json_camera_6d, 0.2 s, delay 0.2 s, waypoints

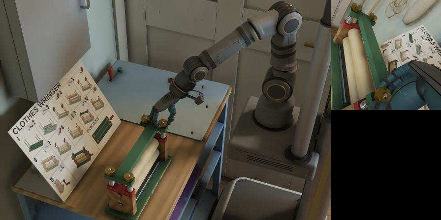R -6 43 1583, 0 77 64, -96 17 -21, 22, tips 13 23 104, 18 57 105, 3 59 106. Base. Camera 1249, -1 -76 -65
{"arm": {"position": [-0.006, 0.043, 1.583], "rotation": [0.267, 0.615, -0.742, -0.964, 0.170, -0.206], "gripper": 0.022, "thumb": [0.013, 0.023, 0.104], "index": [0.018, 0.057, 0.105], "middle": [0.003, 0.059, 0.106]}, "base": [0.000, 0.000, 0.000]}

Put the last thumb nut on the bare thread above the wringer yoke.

{"arm": {"position": [-0.010, 0.043, 1.583], "rotation": [-0.471, 0.571, -0.673, -0.882, -0.317, 0.348], "gripper": 0.008, "thumb": [0.014, 0.035, 0.100], "index": [0.017, 0.048, 0.103], "middle": [0.004, 0.050, 0.104]}, "base": [0.000, -0.001, 0.000]}
